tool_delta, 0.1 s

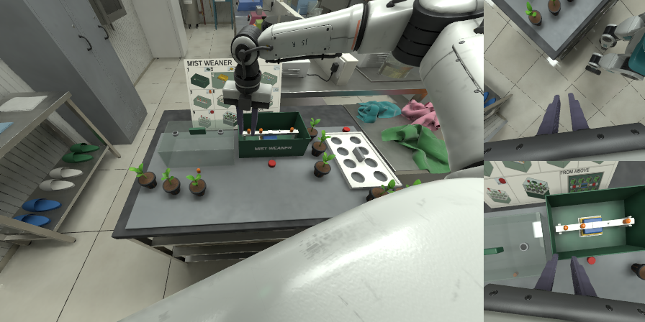R 19 376 435, 2 100 8, 98 0 -21, 30. L -425 239 8, -1 100 0, 83 1 -56, 20. Base. Head -23 52. Camera 529, 0 78 62, 100 0 0

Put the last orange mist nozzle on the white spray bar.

R468456497501498497500 L500500500500500500500 B500500500 E501500
